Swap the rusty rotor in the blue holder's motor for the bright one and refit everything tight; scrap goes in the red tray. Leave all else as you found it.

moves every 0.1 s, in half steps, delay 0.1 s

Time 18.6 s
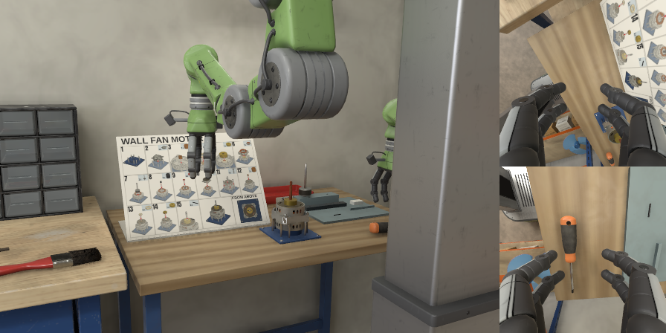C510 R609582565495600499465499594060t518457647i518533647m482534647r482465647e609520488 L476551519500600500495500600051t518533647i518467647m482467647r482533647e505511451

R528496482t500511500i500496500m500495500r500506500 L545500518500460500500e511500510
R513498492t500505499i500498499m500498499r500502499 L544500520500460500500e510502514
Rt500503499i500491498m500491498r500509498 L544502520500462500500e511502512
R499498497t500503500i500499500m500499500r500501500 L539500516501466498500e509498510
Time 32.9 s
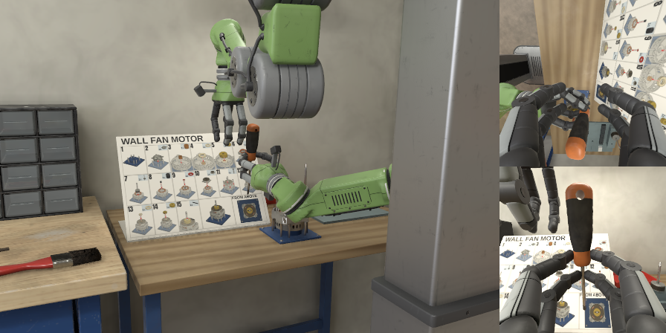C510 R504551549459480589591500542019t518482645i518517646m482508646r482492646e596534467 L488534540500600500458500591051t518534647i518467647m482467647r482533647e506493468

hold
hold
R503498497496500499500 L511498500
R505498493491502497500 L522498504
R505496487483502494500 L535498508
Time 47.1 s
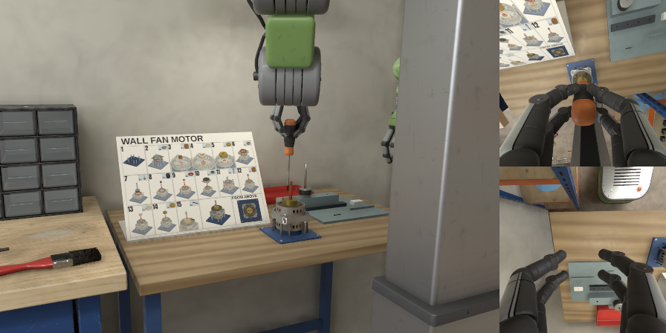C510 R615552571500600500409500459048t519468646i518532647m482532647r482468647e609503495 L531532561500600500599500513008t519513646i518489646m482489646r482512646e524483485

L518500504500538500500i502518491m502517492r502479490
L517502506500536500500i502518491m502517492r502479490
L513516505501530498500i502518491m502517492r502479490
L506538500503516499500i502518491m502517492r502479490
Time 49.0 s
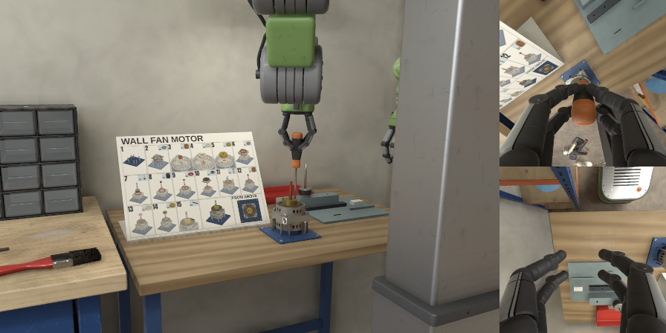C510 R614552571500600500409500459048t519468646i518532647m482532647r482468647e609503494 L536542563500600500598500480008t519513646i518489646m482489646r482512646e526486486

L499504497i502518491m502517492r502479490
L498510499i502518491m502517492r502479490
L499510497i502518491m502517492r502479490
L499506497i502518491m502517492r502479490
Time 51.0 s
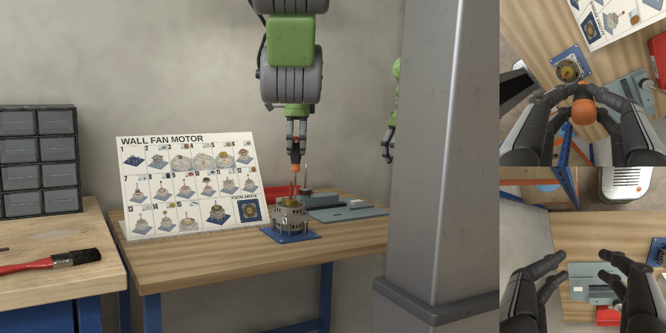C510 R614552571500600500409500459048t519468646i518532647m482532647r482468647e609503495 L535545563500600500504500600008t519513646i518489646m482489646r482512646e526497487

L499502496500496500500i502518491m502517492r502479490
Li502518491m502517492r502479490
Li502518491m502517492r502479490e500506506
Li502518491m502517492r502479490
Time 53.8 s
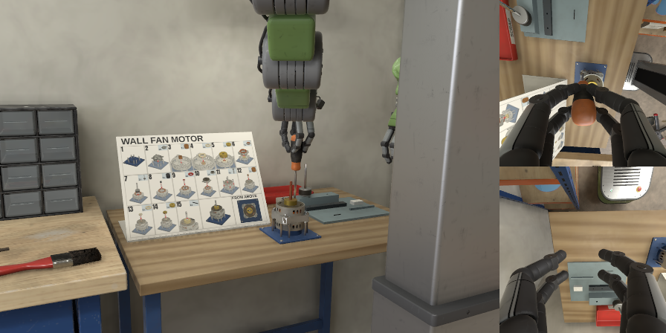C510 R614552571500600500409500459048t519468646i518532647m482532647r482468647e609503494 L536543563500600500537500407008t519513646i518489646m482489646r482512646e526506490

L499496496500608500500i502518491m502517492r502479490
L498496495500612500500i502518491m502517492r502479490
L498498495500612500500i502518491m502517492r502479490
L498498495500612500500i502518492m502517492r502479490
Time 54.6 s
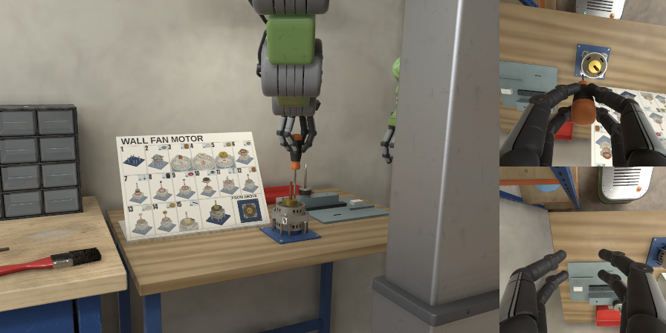C510 R614552571500600500409500459048t519468646i518532647m482532647r482468647e609503494 L535543563500600500405500470008t519513646i518489646m482489646r482512646e526502489

L498496495500612500500i502518491m502517492r502479490
L498498495500612500500i502518491m502517492r502479489
L499498497500612500500i502518492m502517492r502479490
L499498497500610500500i502518492m502517492r502479490
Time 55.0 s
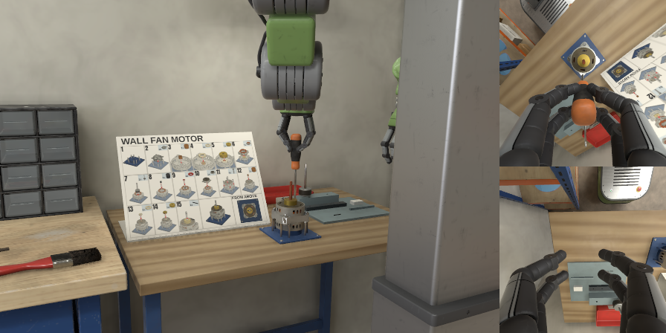C510 R614552571500600500409500459048t519468646i518532647m482532647r482468647e609503494 L535543563500600500413500550008t519513646i518489646m482489646r482512646e526500489

L499498497500612500500i502518492m502517492r502479490
L499498497501612498500i502518491m502517492r502479490
L499496496501612498500i502518491m502517492r502479490
L499498496500612500500i502518491m502517492r502479490
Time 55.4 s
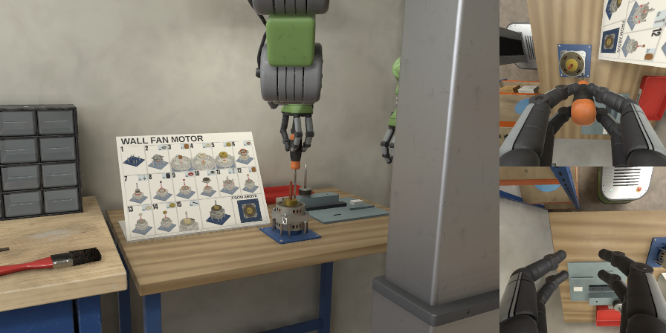C510 R614552571500600500409500459048t519468646i518532647m482532647r482468647e609503494 L535543563500600500479500598008t519513646i518489646m482489646r482512646e526496488

L499498497502612501500i502518491m502517492r502479489
L499498497503612499500i502518492m502517492r502479490
L499498496500610500500i502518492m502517492r502479490
L499498496500608500500i502518492m502517492r502479490
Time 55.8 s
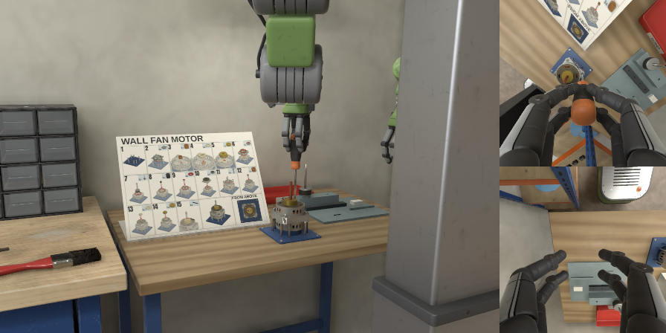C510 R614552571500600500409500459048t519468646i518532647m482532647r482468647e609503494 L535543563500600500557500582008t519513646i518489646m482489646r482512646e526493487

L499500497500598500500i502518491m502517492r502479490
L499504497500580500500i502518491m502517492r502479490
L499508496501546498500i502518491m502517492r502479490
L499510496501512498500i502518491m502517492r502479489
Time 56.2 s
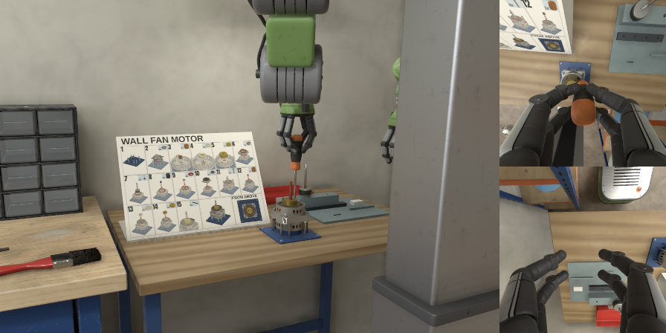C510 R614552571500600500409500459048t519468646i518532647m482532647r482468647e609503494 L536544563500600500593500538008t519513646i518489646m482489646r482512646e526491487

L498508495500472500500i502518491m502517492r502479489
L498502495500446500500i502518492m502517492r502479490
L499502496500456500500i502518492m502517492r502479490
Li502518492m502517492r502479490
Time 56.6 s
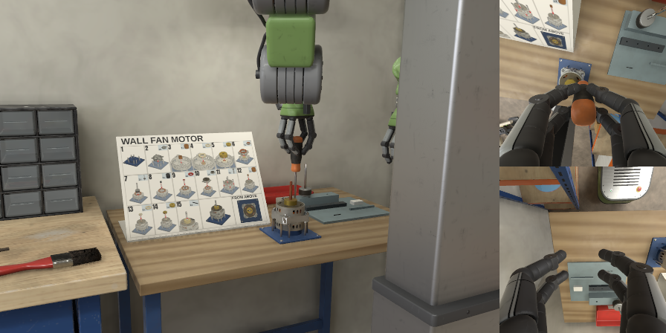C510 R614552570500600500409500459048t519468646i518532647m482532647r482468647e609503494 L535545563500600500580500560008t519513646i518489646m482489646r482512646e525492487

L499502497i502518492m502517492r502479490
Li502518491m502517492r502479490
L498502495500492500500i502518491m502517492r502479490
L498502495500454500500i502518491m502517492r502479490
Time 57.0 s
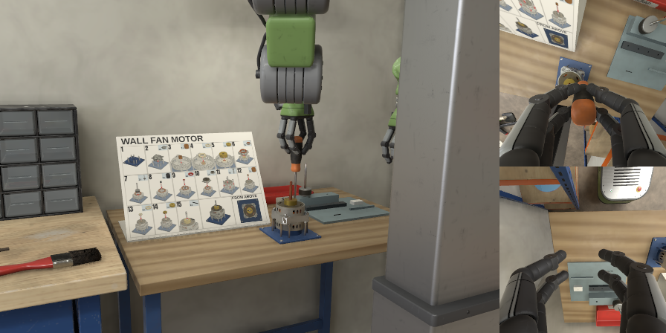C510 R614552571500600500409500459048t519468646i518532647m482532647r482468647e609503495 L535545563500600500578500562008t519513646i518489646m482489646r482512646e525493487

L499502496500412500500i502518492m502517492r502479490
L499502496500390500500i502518492m502517492r502479490
L498502495500386500500i502518492m502517492r502479490
L498502495500386500500i502518492m502517492r502479490
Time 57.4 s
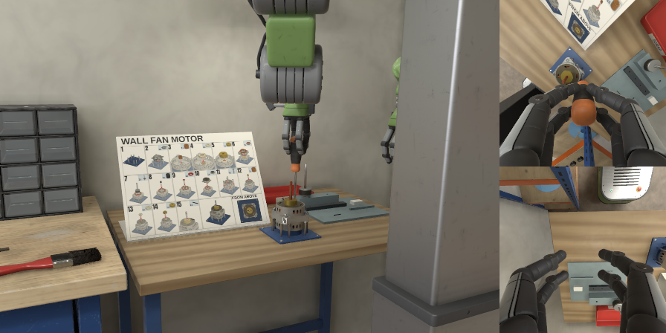C510 R614552570500600500409500459048t519468646i518532647m482532647r482468647e609503495 L535545563500600501518499598008t519513646i518489646m482489646r482512646e526496487

L499502496498386499500i502518492m502517492r502479490
L499502496498386499500i502518491m502517492r502479490
L499502496500386500500i502518491m502517492r502479490
L499502496500386500500i502518492m502517492r502479490
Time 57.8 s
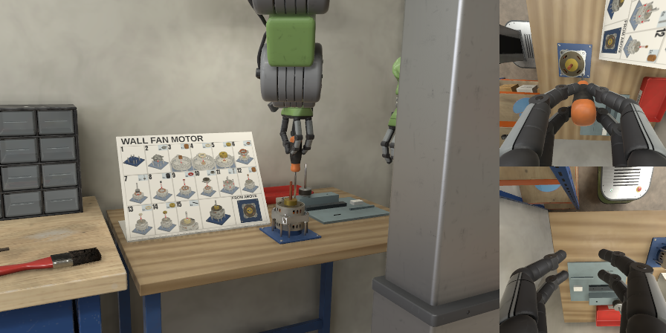C510 R614552571500600500409500459048t519468646i518532647m482532647r482468647e609503495 L535545563500600500439500580008t519513646i518489646m482489646r482512646e526500488

L499502496498386499500i502518492m502517492r502479490
L498502495498386499500i502518492m502517492r502479490
L499502496500386500500i502518492m502517492r502479490
L499502496500386500500i502518492m502517492r502479490
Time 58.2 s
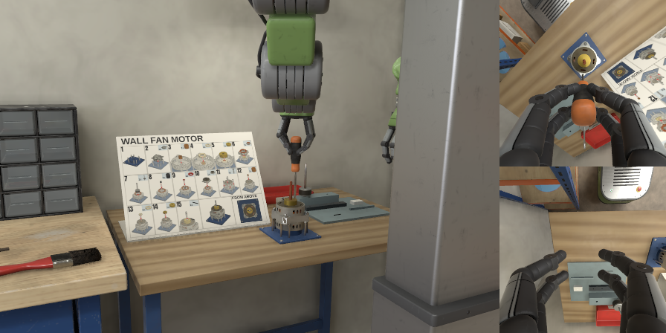C510 R614552570500600500409500459048t519468646i518532647m482532647r482468647e609503495 L535545563500600500400500509008t519513646i518489646m482489646r482512646e526503489

L499502496500386500500i502518492m502517492r502479490
L499502497500386500500i502518491m502517492r502479490
L499502496500386500500i502518491m502517492r502479490
L499502496500386500500i502518492m502517492r502479490
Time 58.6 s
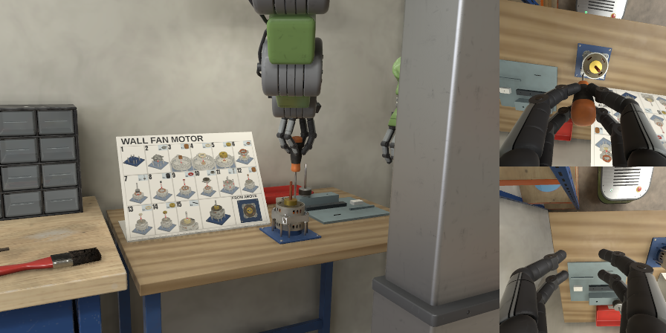C510 R614552570500600500409500459048t519468646i518532647m482532647r482468647e609503495 L536545563500600500426500433008t519513646i518489646m482489646r482512646e526505489

L499502496500386500500i502518492m502517492r502479490
L499502497500386500500i502518492m502517492r502479490
L499502497500386500500i502518492m502517492r502479490
L498502495500392500500i502518492m502517492r502479490
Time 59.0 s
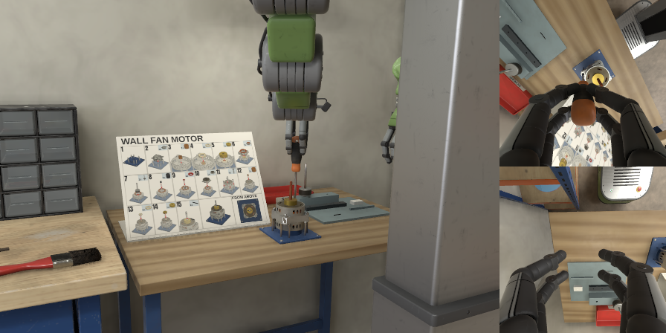C510 R614552570500600500409500459048t519468646i518532647m482532647r482468647e609503495 L536545563500600500500500400008t519513646i518489646m482489646r482512646e526506490

L498500495500406500500i502518491m502517492r502479490
L498492495500442500500i502518491m502517492r502479490
L498484495500484500500i502518492m502517492r502479490
L499484497501540498500i502518492m502517492r502479490
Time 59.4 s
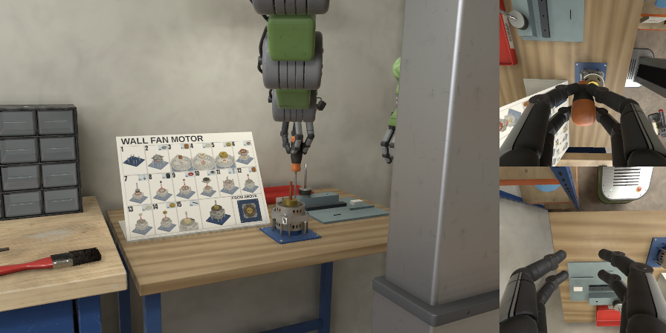C510 R614552571500600500409500459048t519468646i518532647m482532647r482468647e609503495 L536543563500600500541500409008t519513646i518489646m482489646r482512646e526506490

L499492496500588500500i502518492m502517492r502479490
L498498493500608500500i502518491m502517492r502479490
L500496494500612500500i502518491m502517492r502479490e499484496
Re501506504 L498496495500612500500i502518491m502517492r502479490
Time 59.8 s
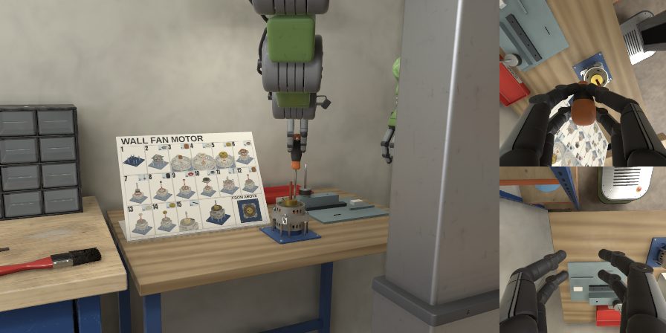C510 R614552571500600500409500459048t519468646i518532647m482532647r482468647e609503494 L536543563500600500471500404008t519513646i518489646m482489646r482512646e526504490

L499496497500612500500i502518491m502517492r502479490
L497500497500612500500i502518491m502517492r502479490
L499496497501612498500i502518491m502517492r502479490
L498498495500612500500i502518492m502517492r502479490
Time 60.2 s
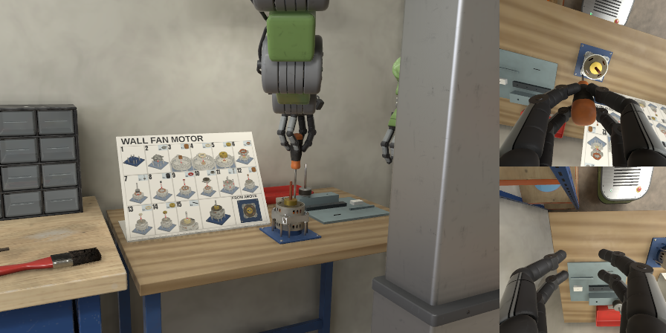C510 R614552571500600500409500459048t519468646i518532647m482532647r482468647e609504495 L536543563500600500410500457008t519513646i518489646m482489646r482512646e526502489

L498498495500612500500i502518492m502517492r502479490
L499498496500612500500i502518491m502517492r502479490
L499496497500612500500i502518491m502517492r502479490
L499498497500612500500i502518491m502517492r502479490
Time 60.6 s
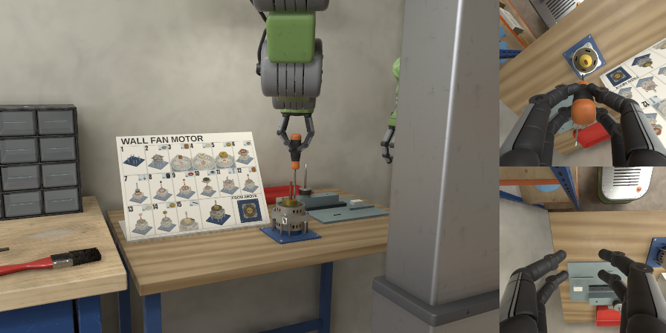C510 R614552570500600500409500459048t519468646i518532647m482532647r482468647e609504495 L535542563500600500407500538008t519513646i518489646m482489646r482512646e526499489

L499498496501610498500i502518491m502517492r502479490
L499498497501610498500i502518491m502517492r502479490
L497496497502612501500i502518491m502517492r502479490
L498498495502612501500i502518492m502517492r502479490e499476497
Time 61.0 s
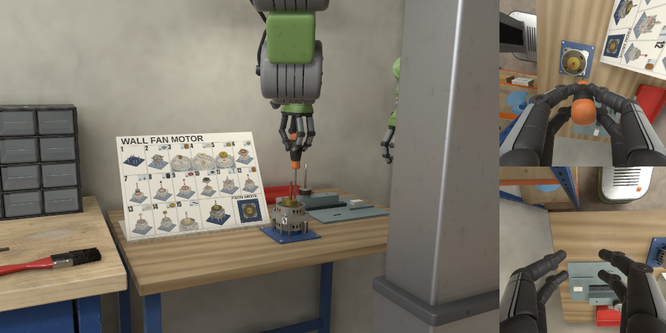C510 R614552571500600500409500459048t519468646i518532647m482532647r482468647e609504495 L535543563500600500465500594008t519513646i518489646m482489646r482512646e526496488

L499498496500612500500i502518492m502517492r502479490
L501498498500612500500i502518491m502517492r502479490
L501498498500612500500i502518491m502517492r502479490
L499496497501612498500i502518491m502517492r502479490
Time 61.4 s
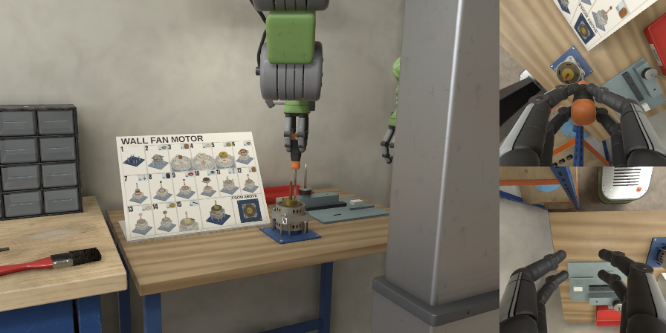C510 R614552571500600500409500459048t519468646i518532647m482532647r482468647e609504495 L535543563500600500545500589008t519513646i518489646m482489646r482512646e526491487

L499498497501610498500i502518491m502517492r502479490
L499500496502598501500i502518491m502517492r502479490
L499502496502580501500i502518491m502517492r502479490
L499508496500546500500i502518492m502517492r502479490
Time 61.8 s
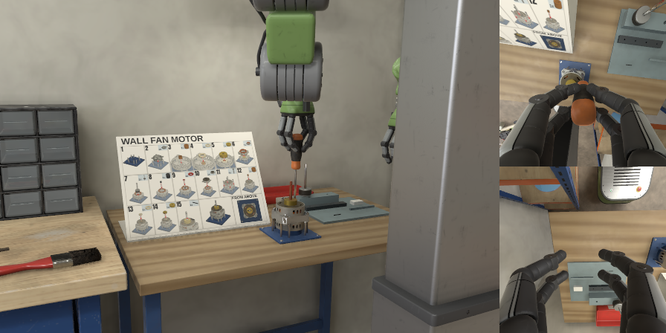C510 R614552571500600500409500459048t519468646i518532647m482532647r482468647e609504495 L536543563500600500593500537008t519513646i518489646m482489646r482512646e526488486

L499512497500510500500i502518492m502517492r502479490
L497508497500472500500i502518491m502517492r502479490
L498502495500446500500t499491496i502518491m502517492r502479490
L498502495500456500500i502518491m502517492r502479490
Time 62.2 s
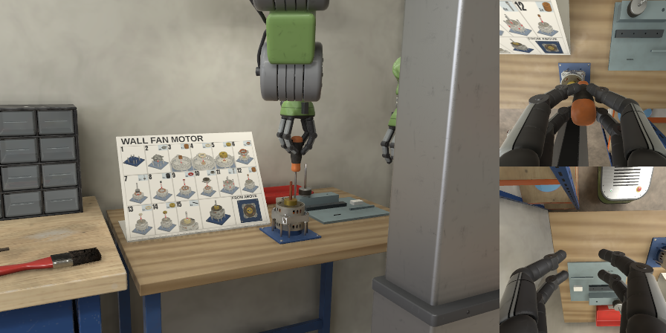C510 R614552570500600500409500459048t519468646i518532647m482532647r482468647e609504495 L535544563500600500587500549008t519513646i518489646m482489646r482512646e526490487

Li502518492m502517492r502479490
Li502518492m502517492r502479490
Li502518492m502517492r502479490
L499502496500490500500i502518492m502517492r502479490
